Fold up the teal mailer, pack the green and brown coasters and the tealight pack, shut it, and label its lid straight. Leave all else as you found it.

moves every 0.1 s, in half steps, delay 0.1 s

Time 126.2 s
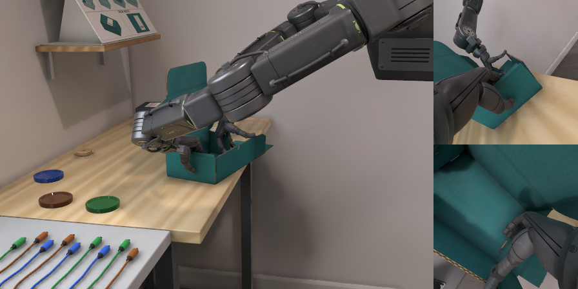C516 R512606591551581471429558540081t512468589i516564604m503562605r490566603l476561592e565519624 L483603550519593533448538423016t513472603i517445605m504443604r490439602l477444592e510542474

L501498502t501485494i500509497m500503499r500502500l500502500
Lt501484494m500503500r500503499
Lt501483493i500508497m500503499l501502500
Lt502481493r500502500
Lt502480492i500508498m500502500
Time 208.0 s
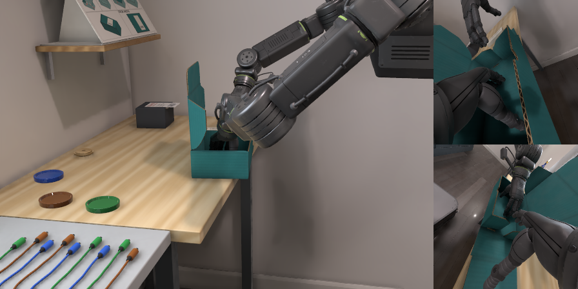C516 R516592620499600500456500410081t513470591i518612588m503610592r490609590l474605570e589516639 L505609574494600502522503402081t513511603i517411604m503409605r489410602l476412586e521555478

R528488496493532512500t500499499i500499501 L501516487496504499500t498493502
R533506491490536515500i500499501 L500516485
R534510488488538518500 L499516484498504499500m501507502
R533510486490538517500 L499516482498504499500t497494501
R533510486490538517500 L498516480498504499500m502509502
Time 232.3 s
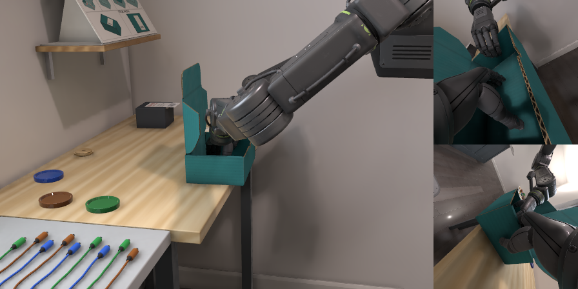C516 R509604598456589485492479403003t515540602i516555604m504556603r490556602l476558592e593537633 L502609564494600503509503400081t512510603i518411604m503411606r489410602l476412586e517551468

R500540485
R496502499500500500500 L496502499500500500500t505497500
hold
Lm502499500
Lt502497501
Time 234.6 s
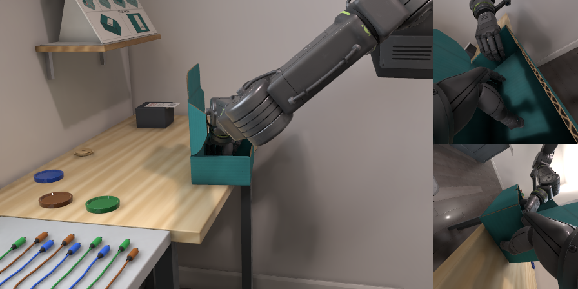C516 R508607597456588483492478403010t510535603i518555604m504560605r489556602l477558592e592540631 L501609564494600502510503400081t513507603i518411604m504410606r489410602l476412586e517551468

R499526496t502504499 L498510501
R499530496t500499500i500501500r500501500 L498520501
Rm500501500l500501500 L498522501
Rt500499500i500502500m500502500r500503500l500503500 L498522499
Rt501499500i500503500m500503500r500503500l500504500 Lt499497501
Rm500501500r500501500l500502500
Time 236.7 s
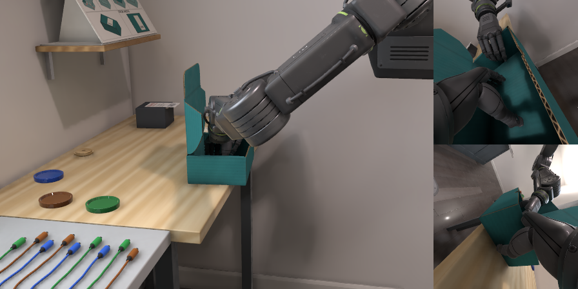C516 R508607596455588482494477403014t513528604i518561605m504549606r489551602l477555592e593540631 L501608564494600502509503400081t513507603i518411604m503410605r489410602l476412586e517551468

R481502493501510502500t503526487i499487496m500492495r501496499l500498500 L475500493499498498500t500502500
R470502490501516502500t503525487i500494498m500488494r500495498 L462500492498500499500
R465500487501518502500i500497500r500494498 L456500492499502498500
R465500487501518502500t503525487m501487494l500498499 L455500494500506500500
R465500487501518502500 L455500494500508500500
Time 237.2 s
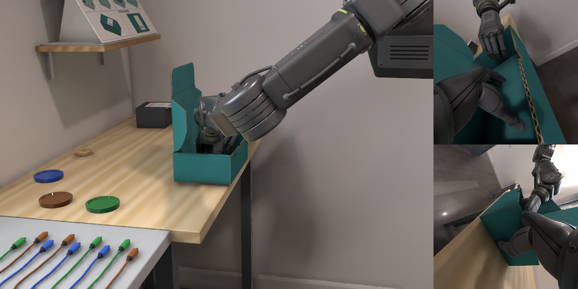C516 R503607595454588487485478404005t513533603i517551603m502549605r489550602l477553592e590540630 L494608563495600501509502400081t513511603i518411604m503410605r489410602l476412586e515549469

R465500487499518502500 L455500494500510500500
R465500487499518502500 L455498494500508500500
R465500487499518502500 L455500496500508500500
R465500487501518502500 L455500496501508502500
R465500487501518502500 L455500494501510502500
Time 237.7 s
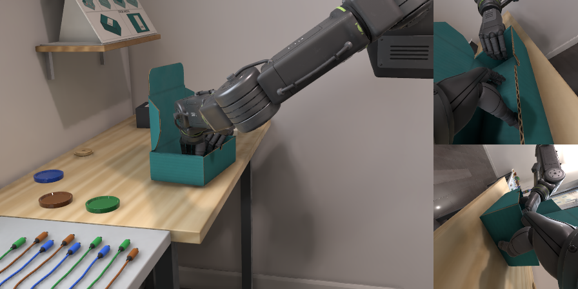C516 R495607593453588493472477407004t513533603i517550603m503549605r489550602l477552591e586540628 L484608562496600502502502400081t512511603i518411604m503410605r489410602l476412586e513546472

R467500487499518502500 L457500496501508502500
R476500488499514502500 L467500495500506500500
R486500494 Lt501499500
L496498499
hold
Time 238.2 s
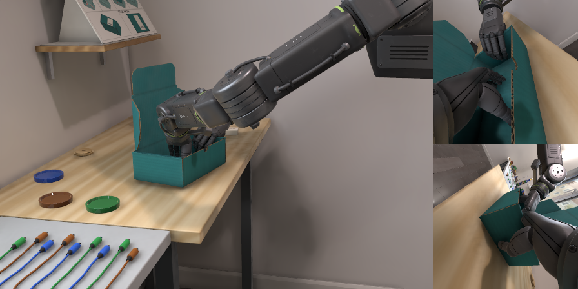C516 R489607591452588497463478410004t513533603i517550603m503549605r489550602l477552591e582540626 L476608562496600502497502400081t512511603i518411604m503410605r489410602l476412586e513545477

hold
Rt502523488m501488494 L493506504501506502500
Rt501511496i500499500m501495498r500498499l500499500 L488514508500510500500
Rt500499500i500501500m500501500r500501500l500501500 L490522507500510500500
L497524503
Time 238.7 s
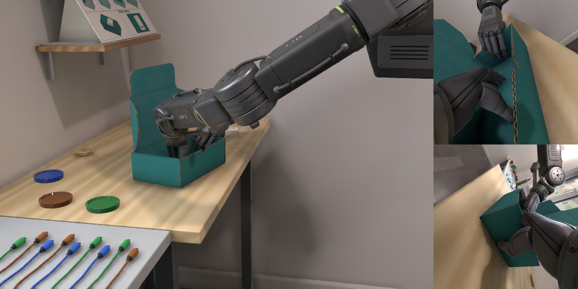C516 R489607591452588498463478410006t513531603i517551603m503549605r489550602l477552591e582540626 L475609563496600502493502400081t514511603i518411604m504410605r489410602l476412586e513545480

Rt500500499i500502500m500502500r500502500l500503500 L500524500t499499500
R502498499t500500499i500502500m500503500r500503500l500503500 L501522498t498498500
R502480499t500498500i500504501m500504500r500504500l500504500e501484512
R500456500t500488501i500513502m500512500r500510500l500509500 Lt497499500m498498502
R499434502t500480501i500521501m500516500r500514500l500511500 Lt497500499m498497502
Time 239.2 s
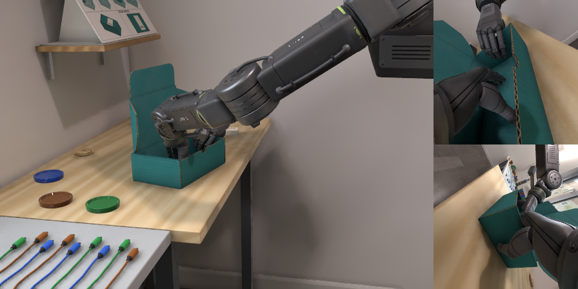C516 R489605591452588498463477410014t513528603i517555604m503553606r489554602l477557591e582540626 L474610563495600504491504400081t514512602i518411604m504412604r489410602l476412586e514545482

R499422502t500479501i500522501m500517500r500517500l499517500 Lt497502499
R500416515497504497500t500481500i500520500m500518499r501516501l500517498 Lm498496502
R500416529493510491500t500482500i500513500m501518500r500516500l500516496e511436532
R500438552487520485500t500483499i501515496m501518500r500518500l500513495e512446526 Lt497501499m497495502
R501464568484526480500i500509497
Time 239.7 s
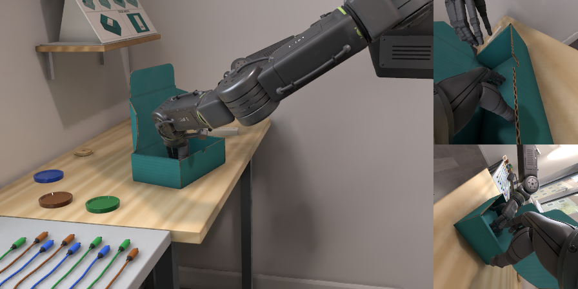C516 R490587594454589498459476412073t513498605i517586605m503581606r489579603l477581589e584528633 L474610563495600505491505400081t513513601i518411604m504412605r489410602l476412586e514545482

R500482581483530478500i500504498r500508499
R500488587481532476500i500501500l500502499 Lm497495502
R501490589481532476500i500499501 Lm497495501
R503490589481532476500 Lm497494501
R501488589483534476500e500480506
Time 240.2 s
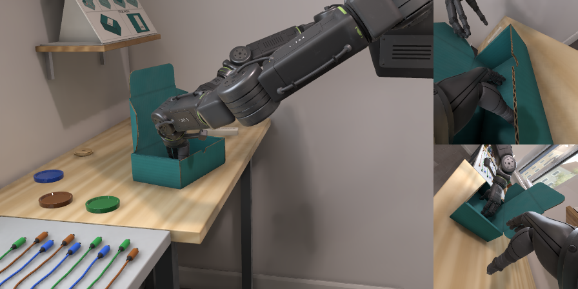C516 R491583612469595494435474428081t513490603i517589604m504590606r489590602l476588586e586522636 L474610563495600506491505401081t511513600i518411604m504412606r489410602l476412586e514545482

R496488587483532478500e488482501
R470492575486526481500e462492484
R447496563490518486500e438504464 Lt500501500m496493500
R452498537
R473500516 Lt501500500
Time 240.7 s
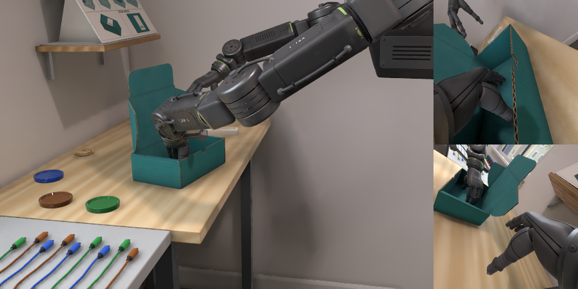C516 R486581629482597487419478446081t513489603i517587605m504590606r489590602l476588586e581521634 L474610563495600506491505401081t511514600i518411604m504411606r489410602l476412586e514546481

R491500505502502499500
hold
Lm498497501
R497502497
R484502480 Lt501500500m499498501
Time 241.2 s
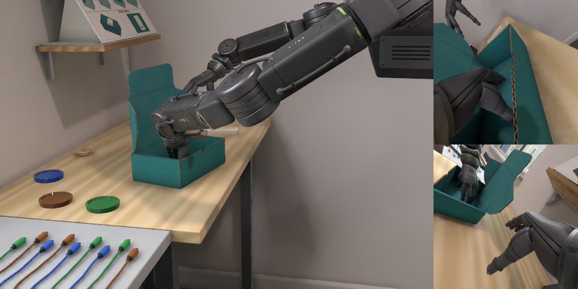C516 R484581630482598488418478447081t513489603i517587605m504590606r489590602l476588586e577521632 L474610563495600505491505401081t511514600i518411604m502408605r489410602l476412586e514546482

R472502460502502499500
R481502449 Lt502500500m499499501
R506502448
R539504454499500502500 L502522499m499500501
R560504454497500503500e559482537
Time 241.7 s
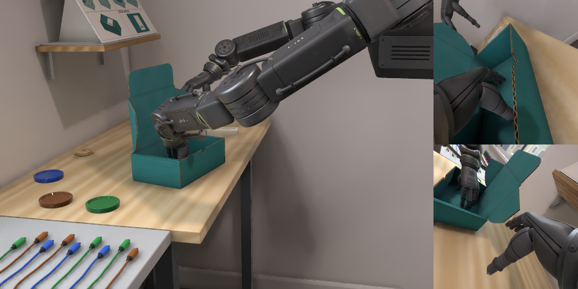C516 R481581622482598489418479447081t513489603i517587605m504590606r489590602l476588586e576520632 L474610563495600506491505401081t512514600i518411604m503408605r489410602l476412586e514546482

R557506444495500506500e551480531 Lm499501502
R538506431494502508500i501503499e535486519 Lm499501502
R516504418494508508500
R495500412494518508500i502504499 Lm499501502
R481498412494524508500i503505498
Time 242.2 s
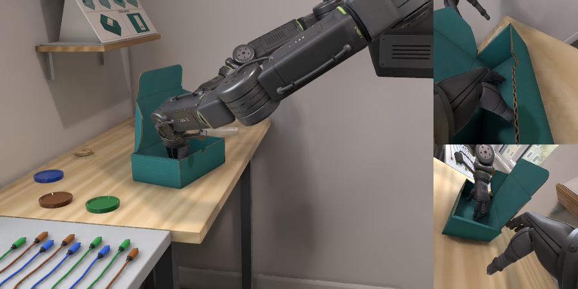C516 R491582607476596487417473451081t513489603i516586605m504590606r489590602l476588586e586516638 L474610564495600506491505401081t512514600i518411604m503409605r489410602l476412586e514545482

R471498421494530508500e398382448 Lm500502502e502500514
R468496440496534507500i504507498e390382428
R467498466500536506500e411418430 L501524496
R475498486503526503500i501504499e447458453
Rm500501499
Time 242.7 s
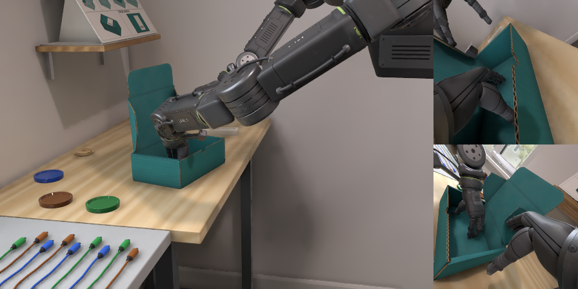C516 R485582593468594490410466473081t513489603i519590604m504589606r489590602l476588586e568496628 L474610563495600506491506401081t512514600i518411604m503408605r489410602l476412586e514545482

R494500502502504499500i500502499 Lm499504502
hold
Ri499502499
Ri499502499 Lm500505503
Ri498502499
R504502507499492498500t500504501i499496501m500494500r500494500l500496502
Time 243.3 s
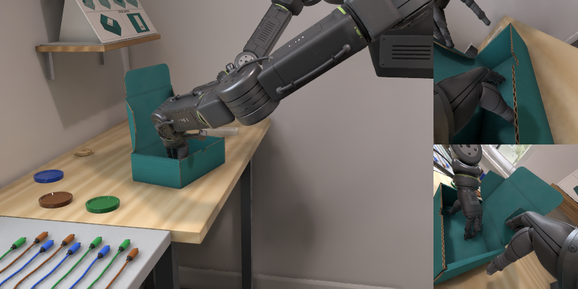C516 R485581593467594492409466476081t513489603i519589604m504589605r489590602l476588586e565494625 L474610564495600506491505401081t512515600i518411604m503409604r489410602l476412586e514545482

R516502518501476496500i499495501 Lm500506503
R528502538500464494500i500496500r500495500l500498501
R535504563504462491500t500503501i500502500l500499500
R535504577506470492500t500511502i500501500m500498501l500499501 L505500496m499507503
R526502568505482495500t500522502i500495501m500495501 L509458493
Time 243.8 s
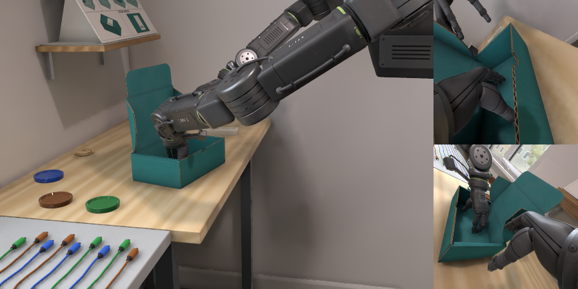C516 R489582599474596487414470458076t513494605i517583606m504583605r489584602l477584587e577505634 L474610564495600506491505401081t513515600i518411604m503409605r489410602l476412586e514545482

R516500541501490498500t501532500i500487502m500492500 L516414489
R510496520t501529498i500486502m500492500 L524380483t500498503m501501500e466450439
R510494512500496500500t499482498i500506498m500505500 L527382471498496501500t499497503m501497498e469450436
R508494514 L521402463499488498500m501496498
R505496517502496499500 L506430455499478498500
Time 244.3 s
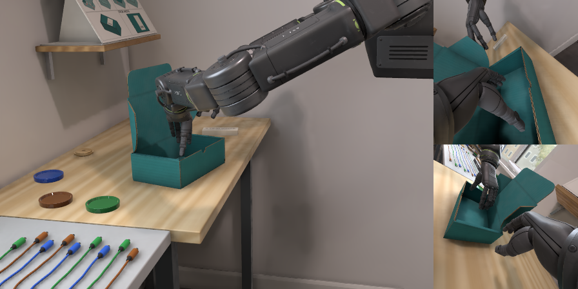C516 R492582607476596486417473451039t513523606i517572608m504576606r489584602l477583588e587515639 L477593561494600503492502400081t513512603i518411604m503414607r489410602l476412586e508538471

R504498515t500489498 L493458446501468496500
R504498515501498498500 L482478438501460496500
R504498515501498498500 L479488435501456496500
R505498517 L477492434499456498500
R507498517502496499500 L477494434499456498500
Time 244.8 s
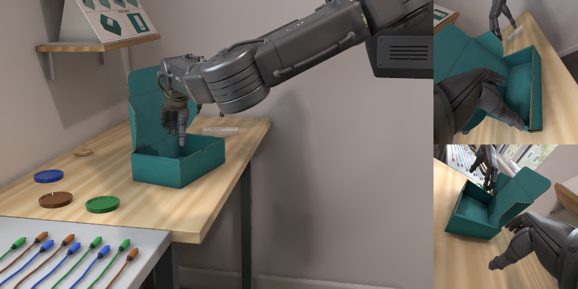C516 R493581612478597487418474449075t512495604i517583606m503583606r489584602l477583588e589517639 L475583548496600502520502402081t512511603i518411604m504411606r489410602l476412586e508534457

R507498519 L475494434499456498500
R507496519 L475494434499456498500
R509494518 L475494434499458498500
R511494516 L477494434499458498500
R509494518499500498500 L477492434501456498500
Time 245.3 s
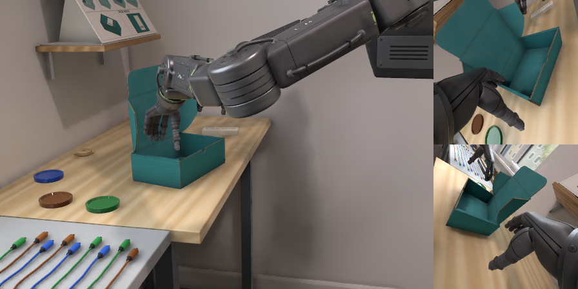C516 R494581616478597487419475448075t512495604i517583606m503583606r489584602l477583588e591518639 L469582533497600500552502414081t512511603i518411604m504411606r489410602l476412586e511533445

R509494518 L477492436501456498500e512490463
R509494518 L475492434499456498500
R509494518502500499500e501492502 L475494434499456498500
R509492518 L475494434499456498500
R511492518 L477494436499458498500
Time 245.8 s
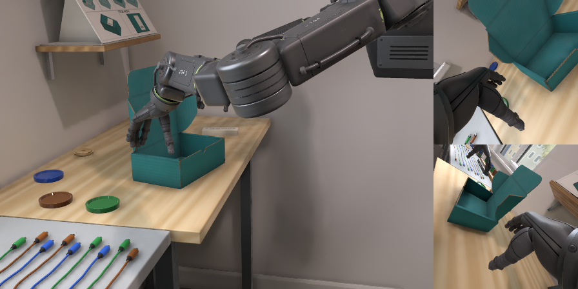C516 R496580621479597487418476448075t512495604i517583606m503583606r489584602l477583588e592517640 L463580519499600500578501437081t512511603i518411604m504411606r489410602l476412586e514531436

R511492518 L477492436499458498500
R510494520 L477492436500456500500
R509496516 L481494447500464500500
L489496468
hold
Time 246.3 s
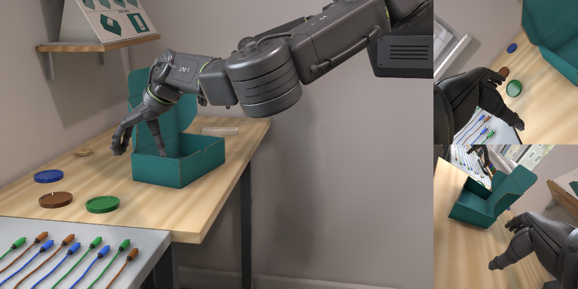C516 R498578625479597487418476447075t512495604i517583606m503583606r489584602l477583588e594516641 L458579506500600501593500464081t512511603i518411604m504411606r489410602l476412586e517530431

L501500498498498501500
R502498499
hold
hold
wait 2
R504498499
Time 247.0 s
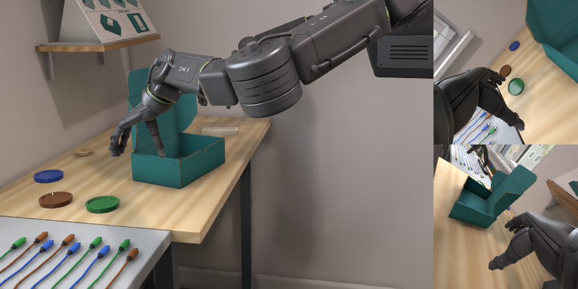C516 R498578625479597487418476448075t512495604i517583606m503583606r489584602l477583588e595516641 L458579505500600500594500466081t512511603i518411604m504411606r489410602l476412586e517530431

hold
hold
hold
R501498498
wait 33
B507504497
B519510491
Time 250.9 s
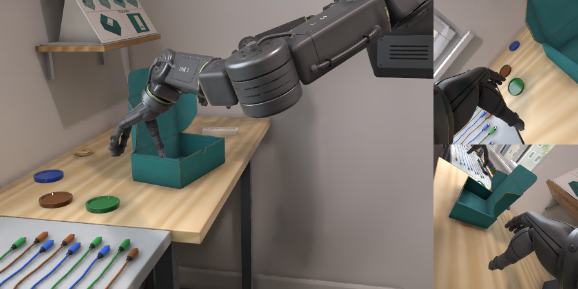C516 R498578625479597488418476448075t512495604i517583606m503583606r489584602l477583588e595516641 L457579505500600500594500466081t512511603i518411604m504411606r489410602l476412586e517530431

B531517485
B538521482
B538521482
B531516486
R512494498500500500500 B518509492
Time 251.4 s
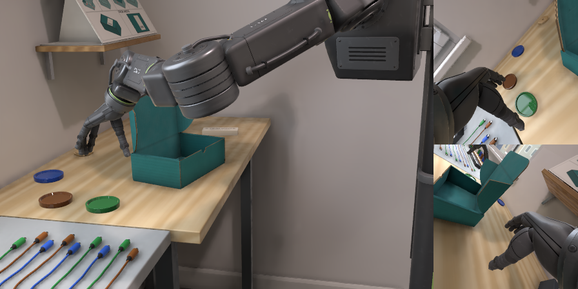C516 R484579629479597489415476452075t512495604i517583606m503583606r489584602l477583588e583516640 L436580512501600500592499461081t512511603i518411604m504411606r489410602l476412586e495530434

hold
hold
hold
hold
hold
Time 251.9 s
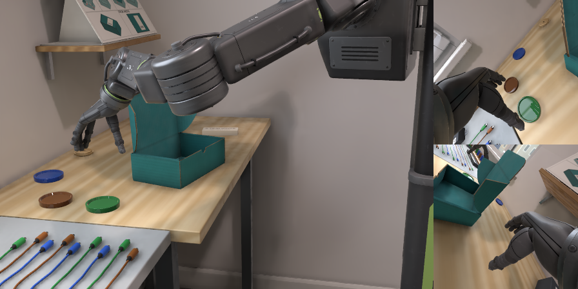C516 R484578630479597489415476453075t512495604i517583606m503583606r489584602l477583588e581516640 L436578513500600500592500460081t512511603i518411604m504411606r489410602l476412586e489530435

hold
hold
hold
hold
hold
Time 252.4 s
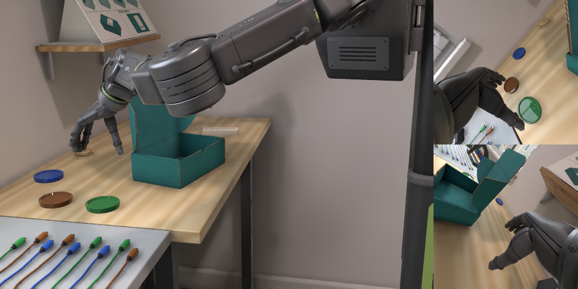C516 R483578630479597489415476453075t512495604i517583606m503583606r489584602l477583588e580516640 L435579513500600500592500460081t512511603i518411604m504411606r489410602l476412586e489530435

hold
hold
hold
hold
hold
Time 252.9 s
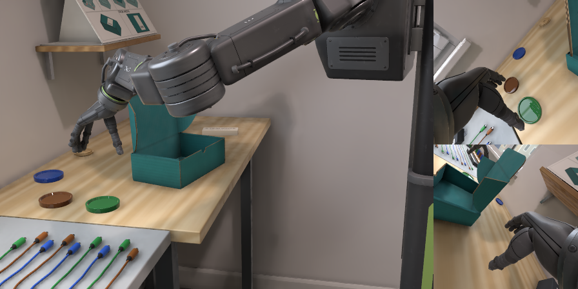C516 R483578630479597489415476453075t512495604i517583606m503583606r489584602l477583588e580516640 L434579513500600500592500460081t512511603i518411604m504411606r489410602l476412586e489530435

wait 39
L502504499
L501526497
L502554495
L502572495
L502578495
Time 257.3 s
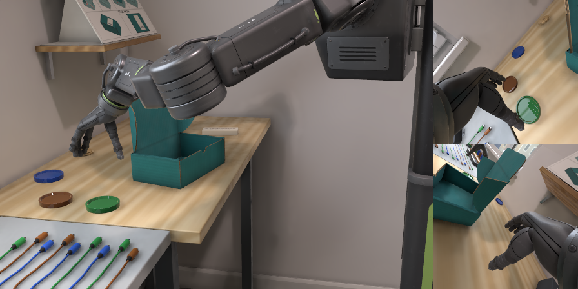C516 R483578630479597489415476453075t512495604i517583606m503583606r489584602l477583588e580516640 L434583513500600500592500460081t512511603i518411604m504411606r489410602l476412586e490532435

L502580495
L502576495
L503550497
L504524499
hold
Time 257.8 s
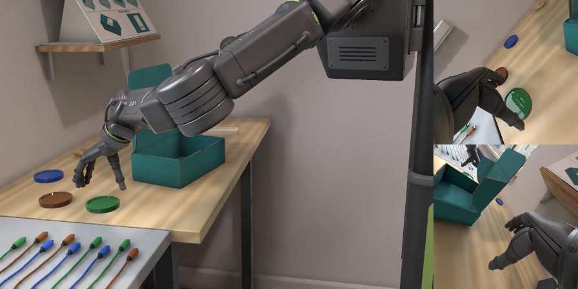C516 R483578630479597489415476453075t512495604i517583606m503583606r489584602l477583588e580516640 L434600512500600500591500460081t512511603i518411604m504411606r489410602l476412586e492538438

hold
hold
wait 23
L495510493
L490522491
L490530491
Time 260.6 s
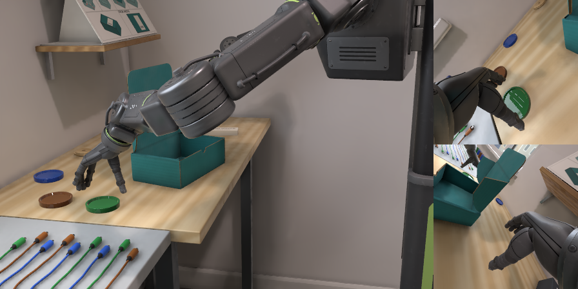C516 R483578630479597489415476453075t512495604i517583606m503583606r489584602l477583588e580516640 L434601512500600500592500460081t512511603i518411604m504411606r489410602l476412586e492539438

L495530493
L499530496
L501528497
L502520499
hold
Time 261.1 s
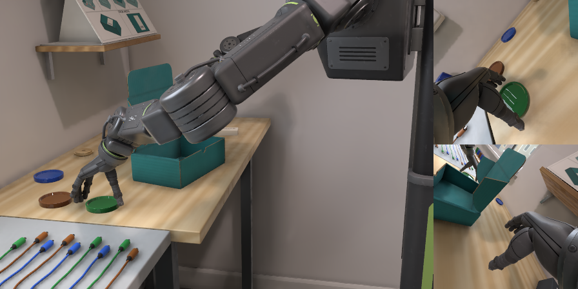C516 R483578630479597489415476453075t512495604i517583606m503583606r489584602l477583588e580516640 L433608511500600500592500460081t512511603i518411604m504411606r489410602l476412586e493541440

hold
hold
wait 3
Lt500499501i500501501m500501500r500502500l500501501
Lt500495501i500504501m500504500r500505500l500503502
Li500505501
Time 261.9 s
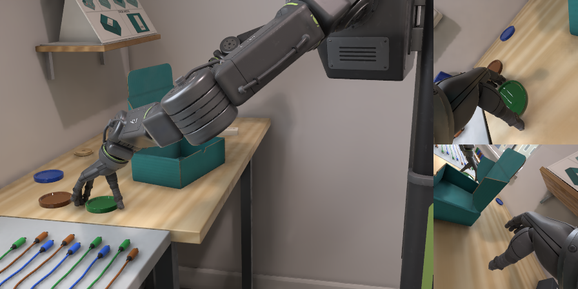C516 R483578630479597489415476453075t512495604i517583606m503583606r489584602l477583588e580516640 L433609511500600500592500460081t512510603i518411604m504411605r490411603l476413586e493542440

Lt500494501i500504500m500504500r500504500l500503501
Lt500501500i500501499m500505500r500504500l500503502
Li500495499r500504500
Lm500505500r500504500l500498499
Lm500505500r500504500l500499499
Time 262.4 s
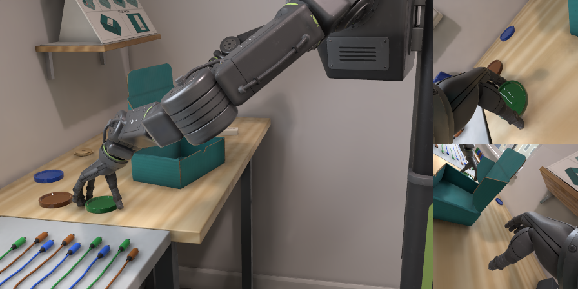C516 R483578630479597489415476453075t512495604i517583606m503583606r489584602l477583588e580516640 L433609511500600500592500460078t512509604i518418606m504418605r490418603l476417588e493542440

Lr500504500l500502501
Lt500502500m500505500r500504500l500498499
Lt500497501i500501500m500501500r500501500l500501501
Lt500490502i500504501m500502500r500499500l500504502
Lt500483504i500507502m500503500
Lm500505500
